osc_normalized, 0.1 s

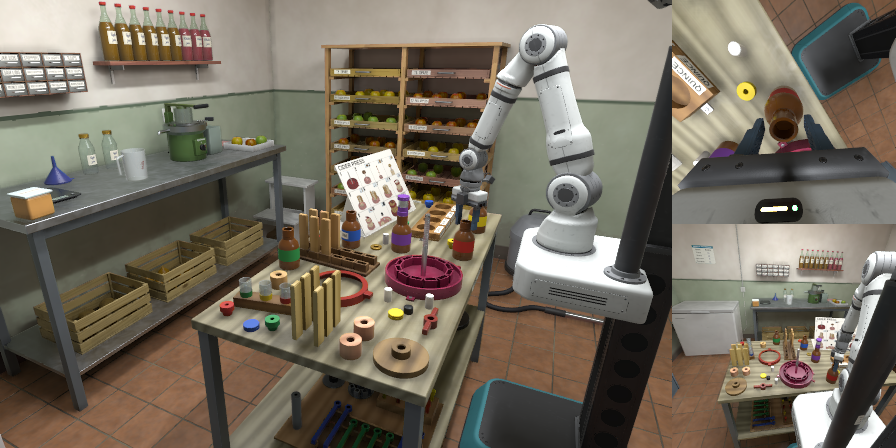R 352 -107 126, 0 0 -100, -87 50 0, 56. Base. Camera 135 1318 647, 42 -84 -35, -90 -45 0

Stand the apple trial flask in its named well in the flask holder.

[-0.003, 0.000, -0.001, 0.000, 0.000, 0.000, 0.44, 0.000, 0.000, 0.000]
